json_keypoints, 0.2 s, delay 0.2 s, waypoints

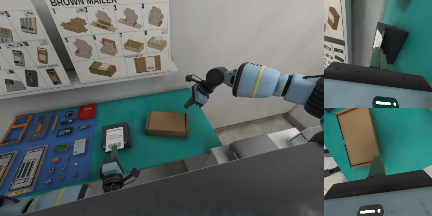R 529 -240 122, 15 43 -89, 95 -33 0, 0. L 397 125 81, 99 2 -16, -16 -1 -99, 0. Base. Head -13 49. Camera 119 -17 616, 64 -15 -75, -22 -97 0
{"right": {"points": [511.6, -292.0, 228.7, 519.7, -237.0, 121.9, 538.6, -243.5, 121.9]}, "left": {"points": [278.6, 123.4, 99.9, 395.4, 125.3, 70.7, 398.7, 125.5, 90.5]}, "base": [0.0, 0.0, 0.000], "head": [-0.226, 0.850]}

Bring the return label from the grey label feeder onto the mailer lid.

{"right": {"points": [511.7, -291.9, 227.8, 519.4, -236.8, 121.0, 539.1, -243.6, 121.0]}, "left": {"points": [258.9, 121.6, 118.9, 375.3, 124.1, 88.4, 378.8, 124.4, 108.3]}, "base": [0.2, -0.4, 0.000]}
